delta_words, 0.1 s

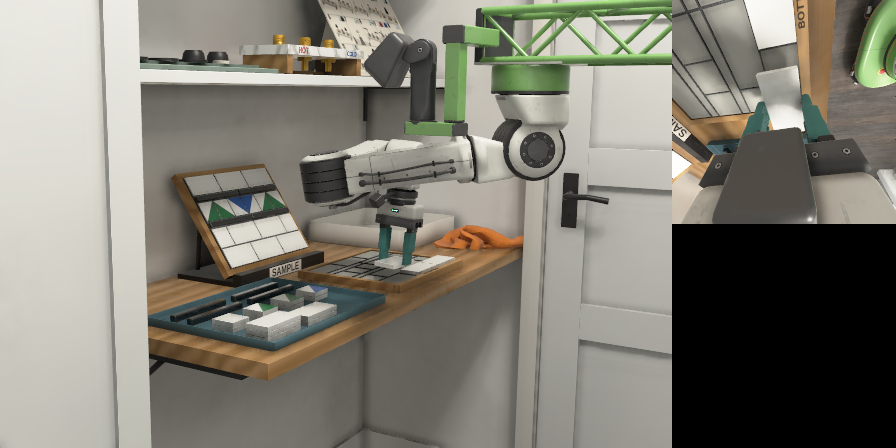R 135 368 1825, -9 100 0, 85 7 -52, 48. Base. Camera 438, 0 16 99, 100 -1 0

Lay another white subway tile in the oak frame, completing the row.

R right 7 down 11 away 12 tipaway 0 close 10
